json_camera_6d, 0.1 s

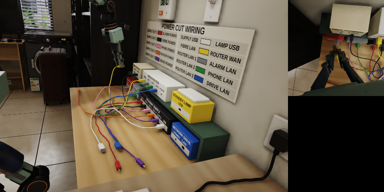R -131 -178 1036, 15 82 55, 69 32 -65, 15. Camera 1129, 8 -93 -36
{"arm": {"position": [-0.131, -0.178, 1.036], "rotation": [0.711, -0.476, 0.517, 0.687, 0.315, -0.655], "gripper": 0.015}}

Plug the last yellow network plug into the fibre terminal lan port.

{"arm": {"position": [-0.109, -0.166, 1.047], "rotation": [0.808, -0.431, 0.403, 0.559, 0.340, -0.757], "gripper": 0.000}}
